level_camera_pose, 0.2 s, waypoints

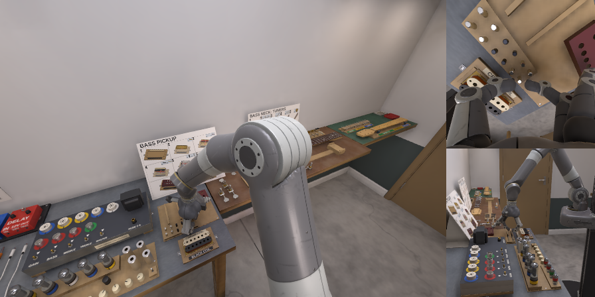R -130 717 440, 0 100 3, 26 -3 97, 15, tips 0 -21 158, 30 121 160, 0 18 160, -30 124 157. Base. Camera 745, 0 58 81, 100 0 0
R468679360500600503526497597015t500500500i500500500m500500500r500500500 B500500500

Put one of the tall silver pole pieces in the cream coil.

R467680360500600503526497597012t500501499i500503497m500498499r500499501
